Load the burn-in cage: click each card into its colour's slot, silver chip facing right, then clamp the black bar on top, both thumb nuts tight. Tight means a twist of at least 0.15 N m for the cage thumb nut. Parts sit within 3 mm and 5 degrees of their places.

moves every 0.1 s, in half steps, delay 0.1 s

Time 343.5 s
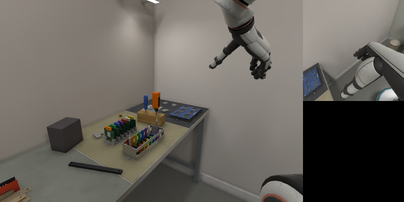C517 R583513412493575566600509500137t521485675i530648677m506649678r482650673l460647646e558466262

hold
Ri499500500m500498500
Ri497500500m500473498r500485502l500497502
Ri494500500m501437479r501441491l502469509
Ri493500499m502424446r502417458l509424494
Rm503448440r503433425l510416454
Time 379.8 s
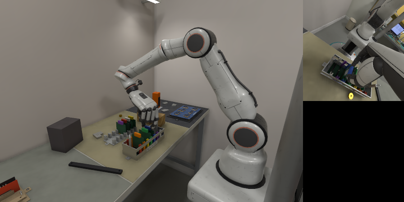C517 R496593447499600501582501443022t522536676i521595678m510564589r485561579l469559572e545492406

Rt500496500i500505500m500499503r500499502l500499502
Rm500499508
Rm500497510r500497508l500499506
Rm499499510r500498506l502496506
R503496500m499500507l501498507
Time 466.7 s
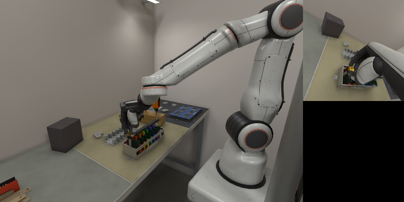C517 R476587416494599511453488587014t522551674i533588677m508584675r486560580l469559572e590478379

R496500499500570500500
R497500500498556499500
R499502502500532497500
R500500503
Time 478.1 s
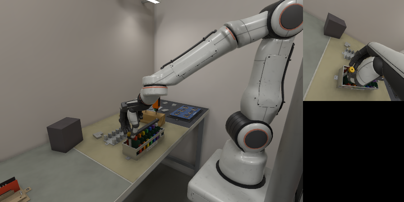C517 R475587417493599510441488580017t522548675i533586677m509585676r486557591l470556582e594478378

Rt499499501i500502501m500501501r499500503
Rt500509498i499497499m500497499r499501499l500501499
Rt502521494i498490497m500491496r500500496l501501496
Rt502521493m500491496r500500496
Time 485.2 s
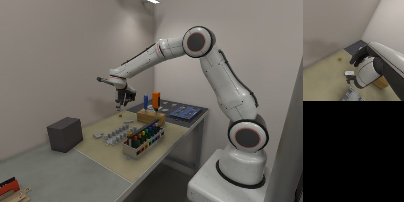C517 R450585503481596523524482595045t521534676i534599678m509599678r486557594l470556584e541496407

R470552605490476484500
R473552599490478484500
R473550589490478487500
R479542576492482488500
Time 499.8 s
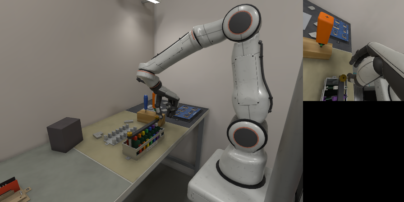C517 R518587464498600502586501551037t521539676i534597678m509597678r486557594l470556584e570480389

R463500516500502500500
R476500535499502502500t503498500
R496500546499504502500t505500500
R520500542t507504500
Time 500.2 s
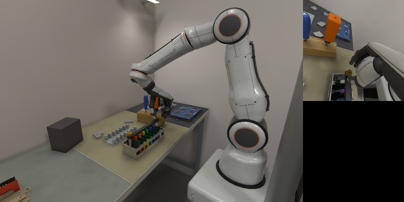C517 R511587467499600501587500550047t517529677i534597678m509597678r486557594l470556584e564482393

R540500530502504501500t505509499
R549500507t501513499
R548500483500502500500t496513498
R530498463500502500500t492508499
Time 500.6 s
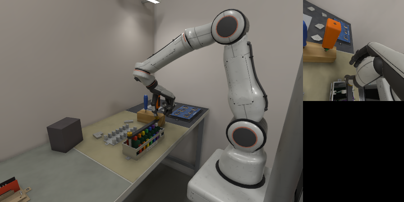C517 R518587472498600501588501547039t529536677i534597678m509597678r486557594l470556584e569480392

R508498455501502498500t493502499
R485500462500502497500t498497500
R468500476498504499500t500495501
R462500499
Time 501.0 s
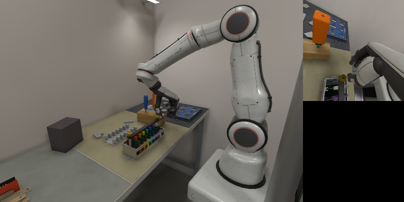C517 R518587463499600502589500546037t521539676i534597678m509597678r486557594l470556584e569480390

R464500519500502500500
R478498536500504500500t502498500
R497498547t506500500
R521500543500502503500t508504500
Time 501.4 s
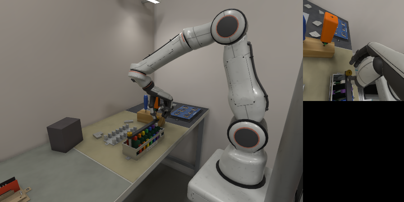C517 R512587467500600501590500544046t514529677i534597678m509597678r486557594l470556584e563482394

R539498532500504503500t512510500
R550498508t508517498
R549500488501504498500t508527497
R537500471t504536496
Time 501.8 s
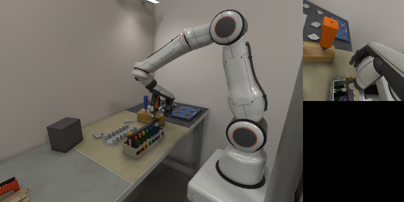C517 R517587469498600500591502542067t525509678i534597678m509597678r486557594l470556584e567481393

R522500461501504498500t498545495
R502500466500504497500t496549494
R486500476t491550492
R477500499500502497500t492548490
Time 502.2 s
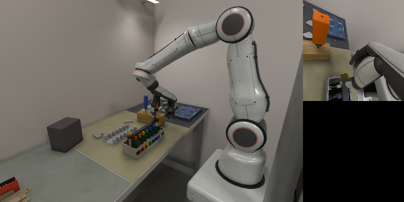C517 R516587462498600501592501540050t527526678i534597678m509597678r486557594l470556584e567480391

R471500526500504500500t498530491
R478500523t499509497
Rt502496502
Rt504485506
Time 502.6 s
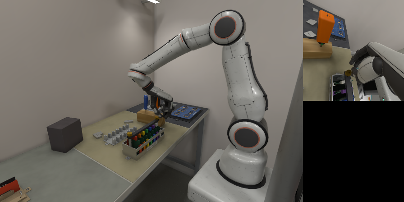C517 R513588464500600501593500538006t517569666i534597678m509597678r486557594l470556584e563482394

Rt505478508
Rt506472509
R494496511t507467510
R495496532t509462510
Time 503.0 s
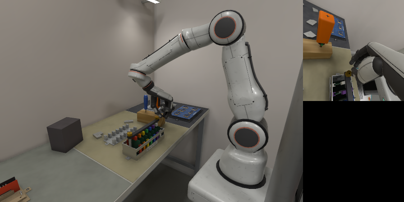C517 R513587464500600501593500538012t516563669i534597678m509597678r486557594l470556584e563482394

R502500548502502501500t513461508
R516500547502504501500t516460507
R526502532t521463507
R531502507503506503500t526468506
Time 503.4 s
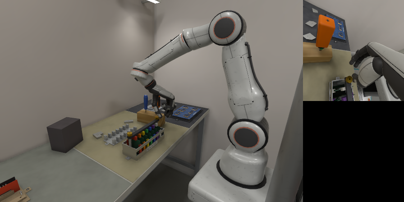C517 R518587470499600500592500538036t503540673i534597678m509597678r486557594l470556584e565482395

R524502481t530474504
R510504456501508498500t522478501
R488504451501506498500t511483500
R465504461500504500500t506482501
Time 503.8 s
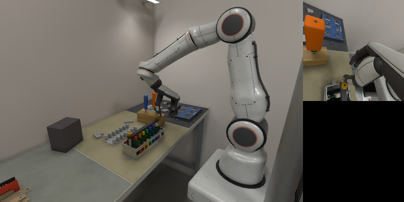C517 R523587466498600502594501535043t541533676i534597678m509597678r486557594l470556584e569480391

R450504479498502499500t499478502
R443502503497502500500t493471504
R450502523t489462505
R469502534497498500500t484456506
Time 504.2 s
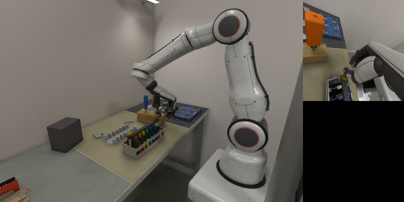C517 R515587465498600502595501530038t546538676i534597678m509597678r486557594l470556584e562482395

R508502538500500500500t483497500
R536498532t487519499
R548496514500502503500t492523498
R547498487
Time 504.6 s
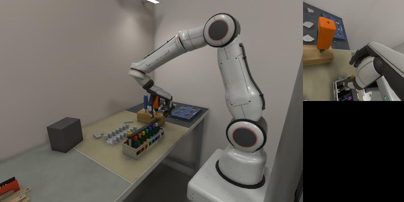C517 R516587471499600501595501530052t524523678i534597678m509597678r486557594l470556584e563482397

R536500465500502500500t496511499
R515498450500502500500t493507499
R490498453501502498500t497502500
R470500467500502497500t500499500
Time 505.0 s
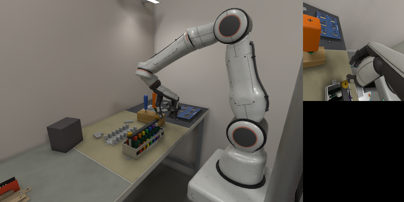C517 R522587464498600502596502528038t520538676i534597678m509597678r486557594l470556584e568480392

R458500488498504499500t501498500
R457500514
R471500533499502502500
R490498546499502502500t506499501
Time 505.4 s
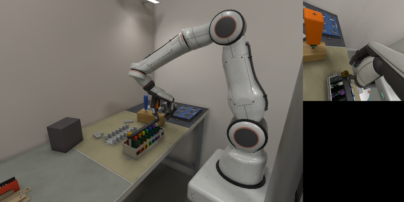C517 R513587463499600501596501526041t515535676i534597678m509597678r486557594l470556584e561483396

R515500548500504500500t508502500
R539500535500504500500t508508500
R552500512502504501500t504510499
R550498484502504501500t500509499
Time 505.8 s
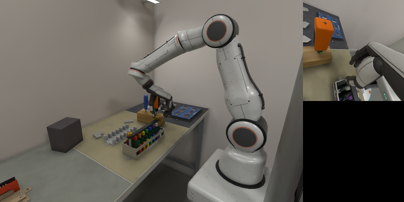C517 R517587471499600501597501524044t525532677i534597678m509597678r486557594l470556584e563483397

R535498464t498504499
R510498456500502500500t497499500
R486498457t497498500
R467500471500504497500
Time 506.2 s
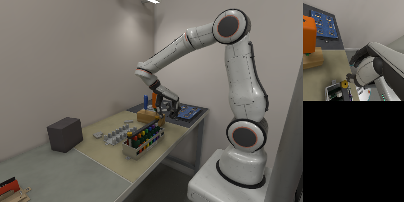C517 R522587464498600502598502522038t523537677i534597678m509597678r486557594l470556584e567481393

R456500490498504499500t499499500
R459500515
R471500536499502502500
R493498549502504501500t505497501
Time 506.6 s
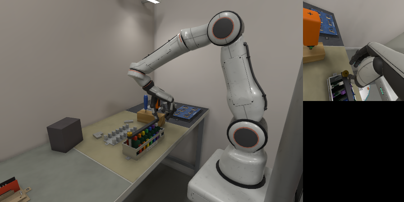C517 R513587462499600501598501520038t515538676i534597678m509597678r486557594l470556584e560483397

R516498552502504501500t511497501
R541498539502504501500t514504501
R554500513502504501500t513512499
R551498482500504500500t505513498
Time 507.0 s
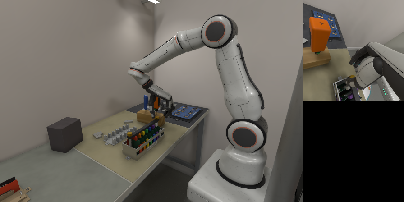C517 R517587470499600501598501518047t525529678i534597678m509597678r486557594l470556584e562483398

R532498464500504500500t500507499
R508498455t495501500
R486498457500502500500t494498500
R464498471500504500500
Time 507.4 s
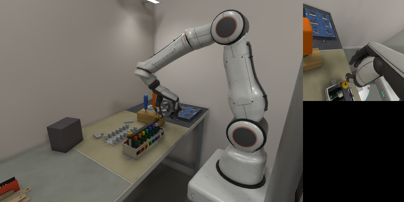C517 R522587463498600502599502516038t524538676i534597678m509597678r486557594l470556584e566481394

R457500493498504499500
R461502519498504499500
R463500532501502496500t501503501i500495500m500496500
R463500524501500486500m500495500
